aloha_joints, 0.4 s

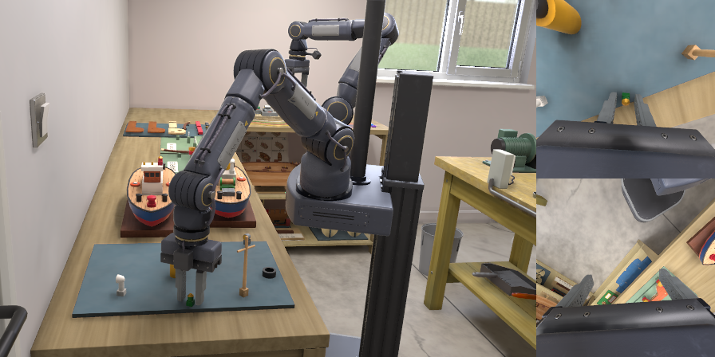R joints -9 -23 -28 108 -30 86 8, 227 -419 325, 0 1 -100, 43 90 1, 110. L joints 49 41 -24 76 9 47 12, 286 662 29, 0 0 -100, -99 14 0, 29. Torso joints 553. Base. Camera 4 1571 563, 15 -95 -28, -98 -17 6
[0.850, 0.720, -0.416, 1.322, 0.162, 0.826, 0.214, 0.26, -0.159, -0.403, -0.496, 1.888, -0.515, 1.504, 0.136, 1.00, 0.553, 0.000, 0.000, 0.000]

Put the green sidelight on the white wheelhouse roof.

[0.854, 0.730, -0.414, 1.322, 0.166, 0.815, 0.212, 0.26, -0.159, -0.403, -0.496, 1.888, -0.515, 1.504, 0.136, 1.00, 0.553, 0.000, 0.000, 0.000]
